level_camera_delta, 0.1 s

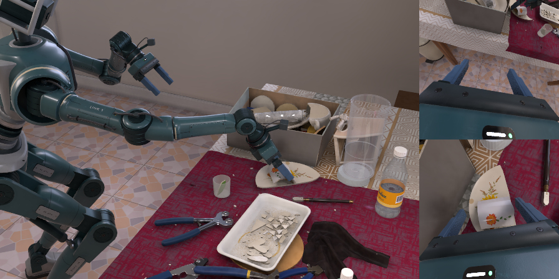R 218 874 1280, 58 81 12, 21 -1 -98, 110. L -166 760 1604, 69 66 -31, -41 0 -91, 87. Camera 912, 0 52 85, 100 0 0

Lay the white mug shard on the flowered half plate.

R492454502500500499500 L499500500
